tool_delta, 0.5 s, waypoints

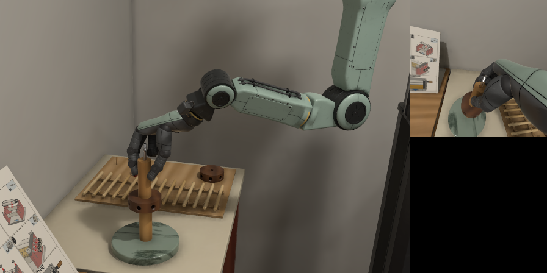R -126 502 1050, -23 94 -27, -83 -4 56, 21, tips 20 35 148, 31 74 149, 8 77 150, -13 52 67. Camera 712, 1 36 93, 100 -3 0

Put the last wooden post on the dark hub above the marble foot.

R499500502500500500504t500498500i500502500m499501500r500500500
